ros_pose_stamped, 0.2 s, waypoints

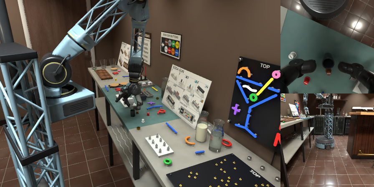R 524 49 967, -9 2 -100, -2 100 2, 43, tips 0 -34 158, 30 125 157, 0 32 160, -30 122 160. Base. Camera -242 -886 1554, 62 69 -37, 74 -67 0
pose: {position: {x: 0.5244, y: 0.0491, z: 0.9671}, orientation: {x: 0.009, y: -0.999, z: -0.011, w: 0.046}}
gripper: {position: 0.0426}
thumb: {thumb_x: 0.0000, thumb_y: -0.0340, thumb_z: 0.1578}
index: {index_x: 0.0303, index_y: 0.1245, index_z: 0.1568}
middle: {middle_x: 0.0000, middle_y: 0.0319, middle_z: 0.1602}
ring: {ring_x: -0.0303, ring_y: 0.1217, ring_z: 0.1597}
base: {forward: 0.0000, left: 0.0000, turn_left: 0.000}

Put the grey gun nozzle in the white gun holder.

pose: {position: {x: 0.5335, y: 0.0565, z: 0.9649}, orientation: {x: 0.070, y: -0.998, z: -0.001, w: 0.000}}
gripper: {position: 0.0423}
thumb: {thumb_x: 0.0000, thumb_y: -0.0339, thumb_z: 0.1577}
index: {index_x: 0.0303, index_y: 0.1242, index_z: 0.1571}
middle: {middle_x: 0.0000, middle_y: 0.0327, middle_z: 0.1601}
ring: {ring_x: -0.0303, ring_y: 0.1257, ring_z: 0.1557}
